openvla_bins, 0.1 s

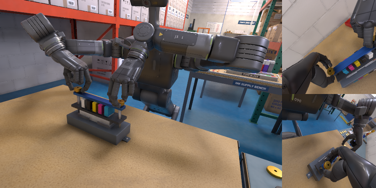R -234 -24 585, -9 92 38, 100 10 0, 28, tips 15 25 124, 23 68 125, 7 68 126, -10 40 66, -21 39 58. L -66 22 511, -9 92 38, 47 -30 83, 28, tips 15 -26 124, 24 -68 125, 6 -68 125, -10 -41 64, -22 -39 58. Base. Camera 1161, 9 -92 -38

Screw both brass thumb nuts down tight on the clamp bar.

128 128 128 129 107 118 51 128 128 128 128 128 128 128 127 128 128 128 128 128 128 128 128 128 128 130 105 118 54 128 128 128 128 128 128 128 128 128 128 128 128 128 128 128 128 128 128
